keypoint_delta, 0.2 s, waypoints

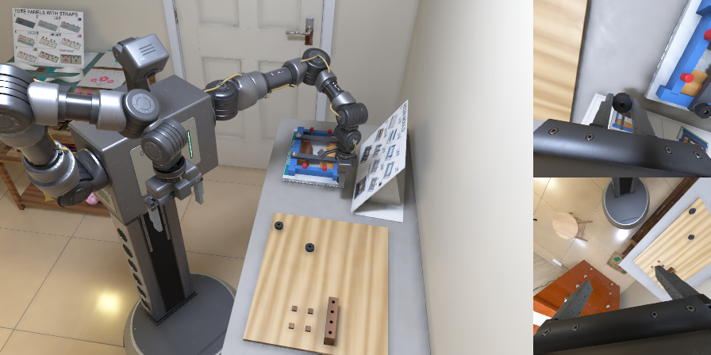R -214 787 747, 0 100 0, 70 0 71, 110. L 264 1169 1267, -1 100 0, 10 0 99, 31. Base. Camera 1282, -1 67 74, 100 1 0

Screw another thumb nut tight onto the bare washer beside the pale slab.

R500500500 L519500630485500486519500514 B500500500
